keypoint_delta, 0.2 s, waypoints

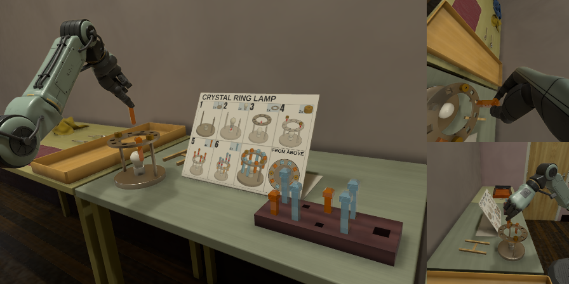R -287 147 988, 50 85 19, -38 1 93, 6, tips 19 38 148, 21 72 150, 9 55 75, -14 51 68. Base. Camera 397, -3 29 96, 100 9 0

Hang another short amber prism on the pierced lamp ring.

R480513516495501514497500502t501508498i501492498m500499501r500500501 B500500500
